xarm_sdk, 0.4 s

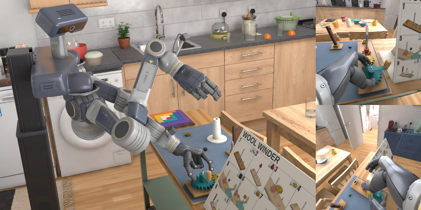R 519 -410 360, 63 12 -77, 18 -98 0, 42, tips 15 18 124, 24 76 126, 6 76 125, -10 40 66, -22 39 60. L 468 -424 64, 10 -61 -78, -99 -14 -2, 50, tips 15 -15 124, 24 -79 125, 6 -80 125, -10 -41 65, -22 -39 59. Base. Camera 25 -1522 782, 25 90 -35, 95 -29 -7
right.set_servo_cartesian([519.3, -409.7, 359.5, 179.9, -39.8, 10.7])
right.set_gripper_position(375)
right.move_thumb(14.8, 18.3, 124.5)
right.move_index(23.6, 75.5, 125.6)
right.move_middle(6.3, 75.7, 125.1)
right.move_ring(-9.7, 40.1, 66.1)
right.move_little(-21.6, 38.7, 60.0)
left.set_servo_cartesian([468.5, -423.9, 64.2, -178.9, -38.3, -82.9])
left.set_gripper_position(440)
left.move_thumb(15.1, -14.7, 123.8)
left.move_index(24.0, -79.3, 125.3)
left.move_middle(6.4, -79.6, 125.0)
left.move_ring(-9.9, -40.9, 64.9)
left.move_little(-21.6, -39.4, 58.9)
base.move(0.0, 0.0, 0.0)

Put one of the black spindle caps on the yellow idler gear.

right.set_servo_cartesian([522.9, -406.0, 351.8, 179.9, -39.8, 10.7])
right.set_gripper_position(377)
right.move_thumb(14.7, 17.6, 124.5)
right.move_index(23.6, 75.3, 125.6)
right.move_middle(6.4, 75.7, 125.2)
right.move_ring(-9.8, 40.1, 65.7)
right.move_little(-21.4, 38.6, 60.1)
left.set_servo_cartesian([475.3, -355.5, 100.6, -178.8, -38.4, -82.9])
left.move_thumb(15.2, -14.8, 123.9)
left.move_index(24.0, -79.4, 125.2)
left.move_middle(6.4, -79.5, 125.1)
left.move_ring(-9.9, -39.9, 65.9)
left.move_little(-21.3, -39.4, 58.6)
base.move(-0.2, 0.2, 0.0)
